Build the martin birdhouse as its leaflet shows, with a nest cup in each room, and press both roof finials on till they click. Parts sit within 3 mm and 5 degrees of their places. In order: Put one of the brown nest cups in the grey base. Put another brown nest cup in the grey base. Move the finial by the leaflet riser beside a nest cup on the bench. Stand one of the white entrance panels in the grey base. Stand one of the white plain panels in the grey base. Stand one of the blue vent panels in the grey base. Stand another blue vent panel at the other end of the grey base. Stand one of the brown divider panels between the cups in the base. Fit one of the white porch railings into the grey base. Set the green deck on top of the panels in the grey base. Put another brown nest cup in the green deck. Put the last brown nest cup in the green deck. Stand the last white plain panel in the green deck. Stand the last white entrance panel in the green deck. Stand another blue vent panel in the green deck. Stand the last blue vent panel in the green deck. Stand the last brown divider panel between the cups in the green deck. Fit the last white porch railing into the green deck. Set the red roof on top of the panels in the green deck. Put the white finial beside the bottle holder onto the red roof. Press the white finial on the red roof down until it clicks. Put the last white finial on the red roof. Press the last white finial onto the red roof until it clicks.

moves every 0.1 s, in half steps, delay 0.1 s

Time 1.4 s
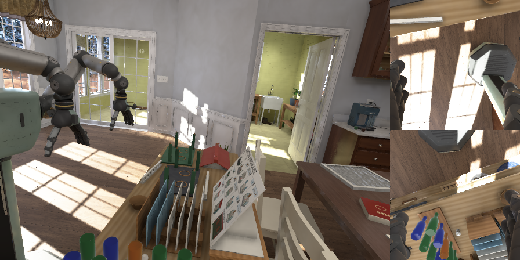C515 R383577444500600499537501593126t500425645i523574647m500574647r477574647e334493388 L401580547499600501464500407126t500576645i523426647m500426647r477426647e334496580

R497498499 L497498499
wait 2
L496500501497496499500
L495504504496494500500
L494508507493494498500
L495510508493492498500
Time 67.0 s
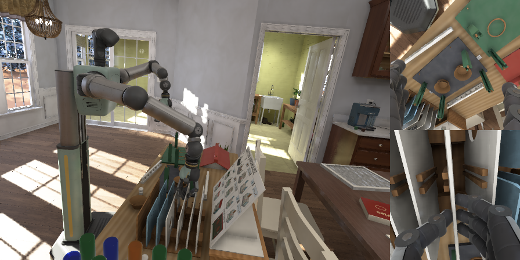C515 R502637475493600502401493510000t500490644i523508646m500508646r477508646e441529469 L456584625509599487579500562126t500576645i523426647m500426647r477426647e415497696

Ri500486494
hold
R498492501
R498470501
R498442501
R498420501
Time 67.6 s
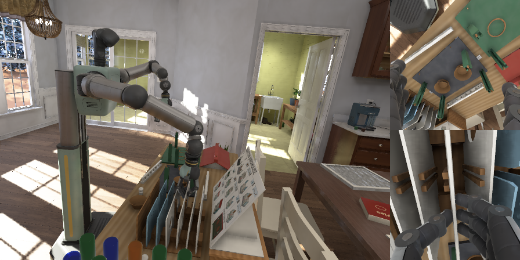C515 R502631474493600502401493510000t500490644i523508647m500508647r477508646e440526467 L456584625509599487579500562126t500576645i523426647m500426647r477426647e415497696

R496408501
R497404503
R498404505
R493412526
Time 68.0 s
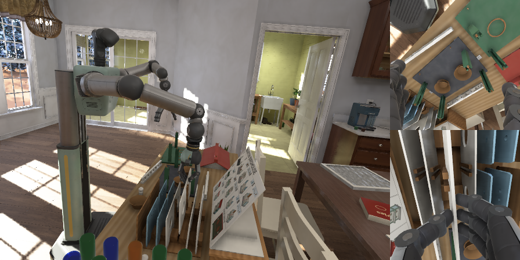C515 R502611475494600502401494510000t500490644i523508647m500508647r477508646e437517464 L456584625510599487579500562126t500576645i523426647m500426647r477426647e415497696

R488416554e500450513
R481430582e502448518
R474446599501500502500e508450527
R470460611e514460533
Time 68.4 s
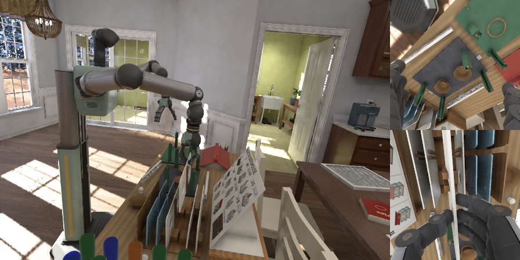C515 R498597491493600502401493510000t500490644i523508647m500508647r477508646e436506466 L456584625509599487579500562126t500576645i523426647m500426647r477426647e415497696

R471468613e519466540
R470474615501500502500e522466547
R470478615
R469482614501500502500
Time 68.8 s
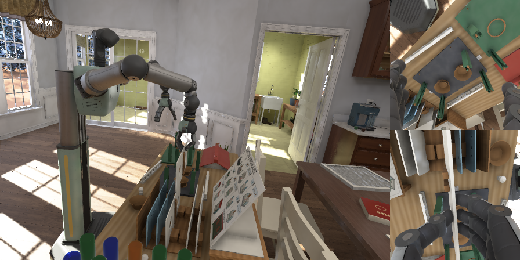C515 R492591515492600501401492510000t500490644i523508647m500508647r477508646e439499474 L456584625509599487579500562126t500576645i523426647m500426647r477426647e415497696

R471482617e529480562
R471486617501498502500e526472571
R470488615501498502500i500485493m500486493e527482573
R468492616e528496571
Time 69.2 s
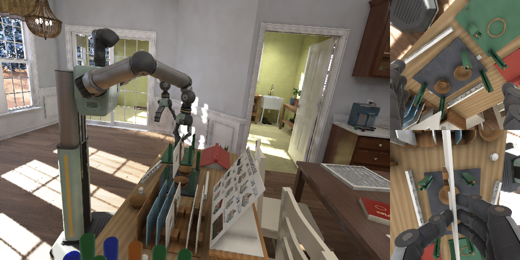C515 R486589540491600501401491509000t500490644i523508647m500508647r477508646e445494487 L456584625509599487579500562126t500576645i523426647m500426647r477426647e415497696

R470494615503500501500e528500575
R471498613e525504580
R470500615501500502500e523506587
R468504616501500502500e520510591
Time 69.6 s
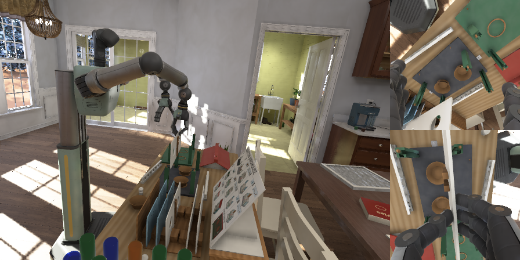C515 R481588565490599501401490509000t500490644i523508647m500508646r477508646e450494504 L456584625509599487579500562126t500576645i523426647m500426647r477426647e415497696

R470508609e515512588
R477516587
R482522562
R489528529
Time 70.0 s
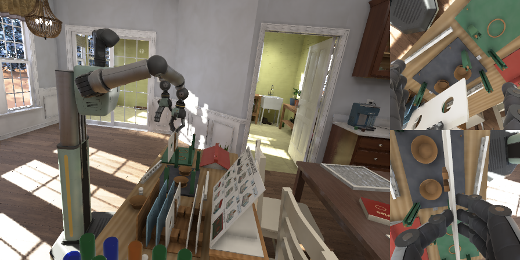C515 R476592585489599501401489510000t500490644i523508647m500508646r477508646e453498520 L456584625510599487579500562126t500576645i523426647m500426647r477426647e415497696

R496530506
R499520496
hold
R497498497
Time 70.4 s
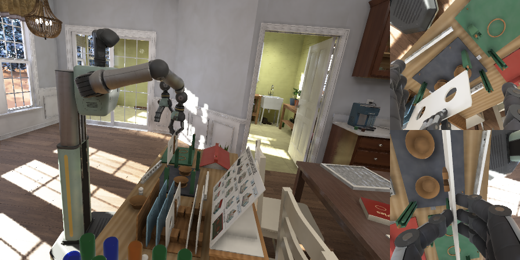C515 R476597586490599502401489509000t500490644i523508647m500508646r477508646e454500521 L456584625509599487579500562126t500576645i523426647m500426647r477426647e415497696

hold
hold
hold
R499498496
R498498494
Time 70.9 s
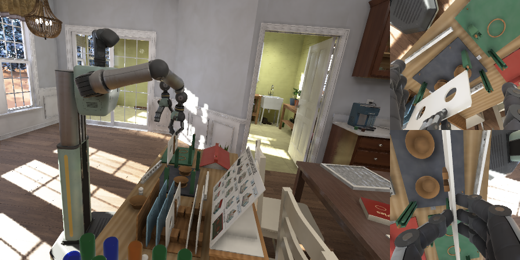C515 R476596586490599502401489509000t500490644i523508647m500508646r477508646e454500521 L456584625510599487579500562126t500576645i523426647m500426647r477426647e415497696

hold
hold
hold
R499500498498500501500
R499504498
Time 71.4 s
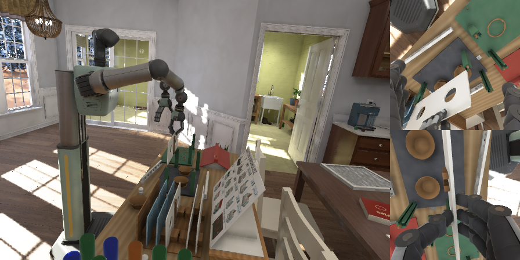C515 R476597586489599501401489509000t500490644i523508647m500508646r477508646e454500521 L456584625510599487579500562126t500576645i523426647m500426647r477426647e415497696

R500508500496502501500
R502510499496502501500t500523487i500484492
R500510500
R498508501498500501500
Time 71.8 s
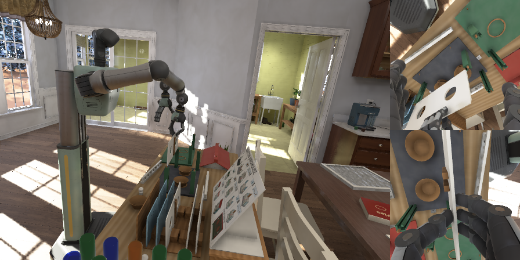C515 R476599586488599499401488511000t500490644i523508647m500508646r477508646e454502523 L456584625510599487579500562126t500576645i523426647m500426647r477426647e415497696

R499508498
R499510498
R497510497
R497506497
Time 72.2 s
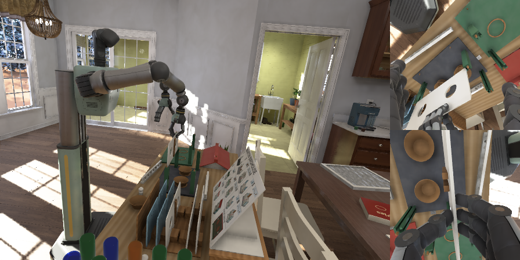C515 R477601586488599499401488511000t500490644i523508647m500508646r477508646e455503525 L456584625510599487579500562126t500576645i523426647m500426647r477426647e415497696

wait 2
R497498499
hold
R497514499
R497540497
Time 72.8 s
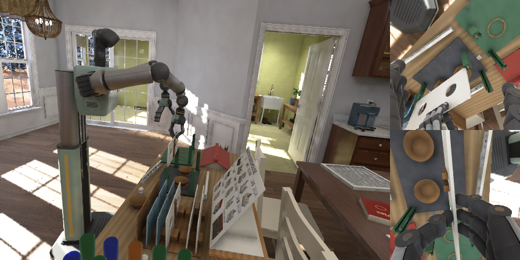C515 R477602586488599499401488511000t500490644i523508647m500508646r477508646e455504525 L456584625510599487579500562126t500576645i523426647m500426647r477426647e415497696

R497564497
R499580498
R497586499
R497588497
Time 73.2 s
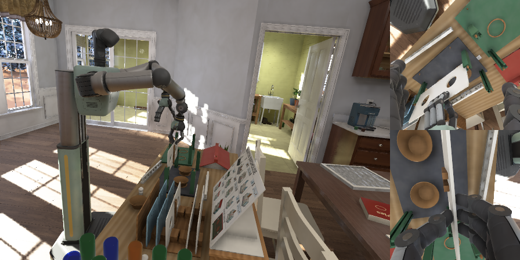C515 R477617586488599499401488511000t500490644i523508647m500508646r477508646e457515527 L456584625510599487579500562126t500576645i523426647m500426647r477426647e415497696

R497578497e503546520
R495566498
R496546500
R495532498
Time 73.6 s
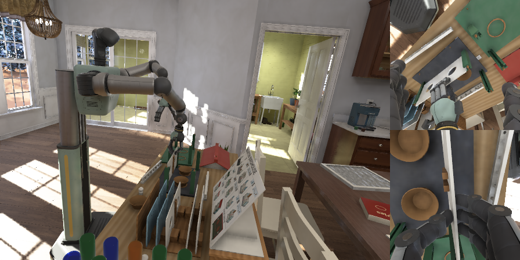C515 R477633586488599499401488511000t500490644i523508647m500508646r477508646e457524530 L456584625509599487579500562126t500576645i523426647m500426647r477426647e415497696

R496514500
R495506498
hold
hold
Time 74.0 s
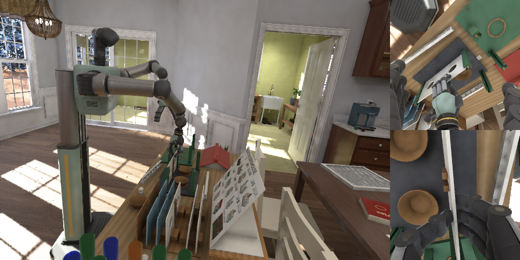C515 R477636586488599499401489511000t500490644i523507646m500508646r477508646e457525531 L455584625510599487579500562126t500576645i523426647m500426647r477426647e415497696

R495504498t500518491i500488494m500489495r500490496
Rt500506498i500496499m500496499r500496499
R495502498t500499500i500501500m500501500r500501500
R495500498
Ri500501500m500501500r500501500
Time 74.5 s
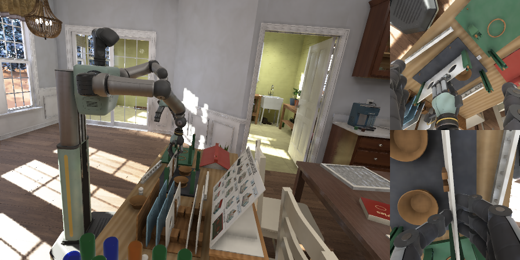C515 R477636586488599499401488511003t500488645i523509647m500509647r477509647e457525530 L456585625510599487579500562126t500576645i523426647m500426647r477426647e415497696

Rt500500499i500501500m500501500r500501500
Rt500498500i500503500m500503500r500503500
Rt500494500i500507500m500506500r500506500
Rt500493500i500506500m500506500r500506500
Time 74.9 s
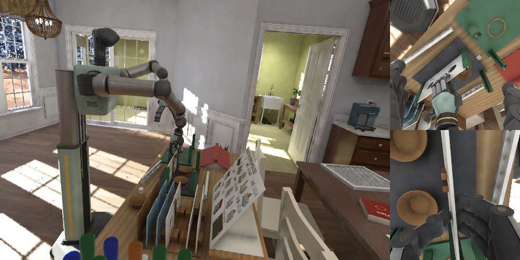C515 R477636586488599499401488511008t500485645i523512647m500511647r477511647e457525531 L456584625509599487579500562126t500576645i523426647m500426647r477426647e415497696

Rt500494500
Rt500498500
Rt500501500
hold
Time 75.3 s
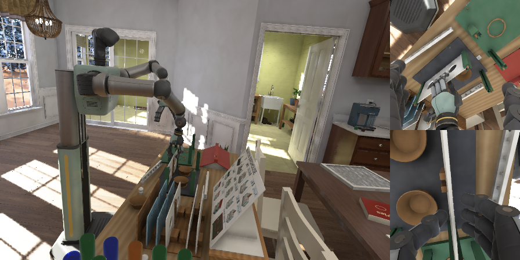C515 R477636586488599499401488511016t500482645i523516647m500516647r477516647e457525531 L456584625510599487579500562126t500576645i523426647m500426647r477426647e415497696

hold
R499478498
R500458494500504500500
R507454468497518499500
R516462439495536498500
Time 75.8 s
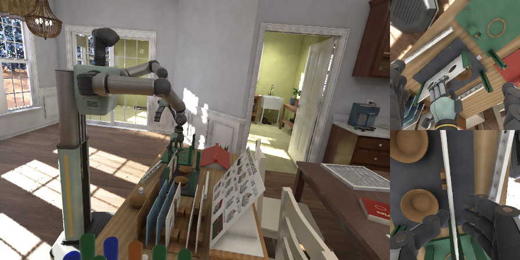C515 R477629584488599498402489516016t500482645i523516647m500516647r477516647e458521527 L456584625510599487579500562126t500576645i523426647m500426647r477426647e415497696

R525468412494556496500
R529474400494568496500
R529480400493570494500e493494422
R527484405492572495500e490496425
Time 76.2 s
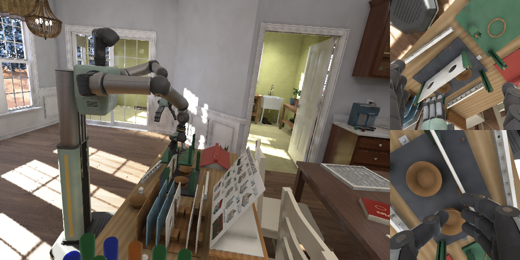C515 R484624563491600499420494560016t500482645i523516647m500516647r477516647e457518508 L456584625509599487579500562126t500576645i523426647m500426647r477426647e415497696

R523486413494572496500e487502436
R523488417494572496500
R523490417494572496500
R522490420496572495500
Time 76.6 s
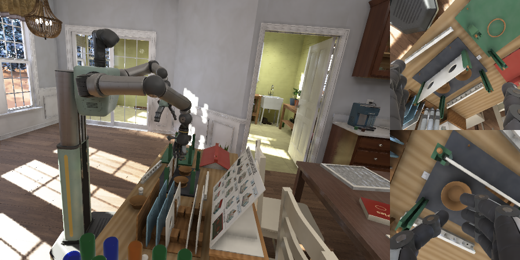C515 R489621545494600499463499593016t500482645i523516647m500516647r477516647e453519493 L456584625510599487579500562126t500576645i523426647m500426647r477426647e414497696

R522490420495574493500
R522492420495574493500
R520494422498572494500e480502456
R522492422498572494500
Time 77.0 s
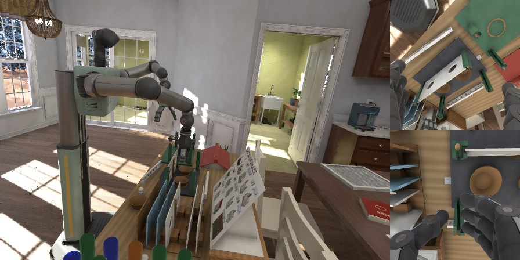C515 R494620528497600499518502598016t500482645i523516647m500516647r477516647e448520481 L456584625510599487579500562126t500576645i523426647m500426647r477426647e414498696

R523492423498570494500
R522494422500572494500
R521494418500574494500
R520496416500572496500
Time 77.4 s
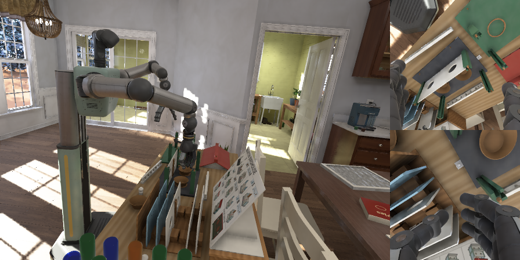C515 R499619511501600499566500575016t500482645i523516647m500516647r477516647e443522471 L456584625510599487579500562126t500576645i523426647m500426647r477426647e414498696

R523496413500572496500
R525498410502574493500e481504473
R527498405502574493500
R528502402502570495500
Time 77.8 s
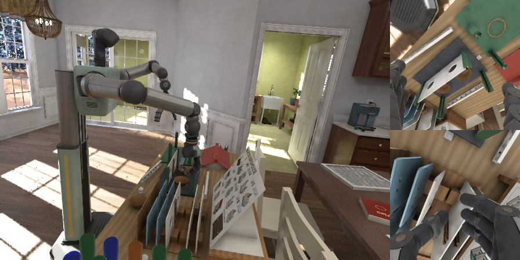C515 R505618491504600499596496528016t500482645i523516647m500516647r477516647e438523465 L456584625510599487579500562126t500576645i523426647m500426647r477426647e415496696

R525510406502560495500
R522514420502548495500
R512522451500530496500
R504526482499514498500
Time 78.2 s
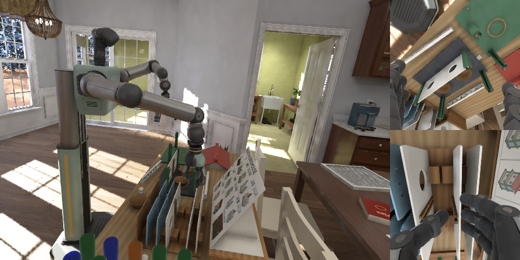C515 R510622474506600500599494492016t500482645i523516647m500516647r477516647e437527463 L456584624509599487579500562126t500576645i523426647m500426647r477426647e415497696

R499516498
hold
hold
hold
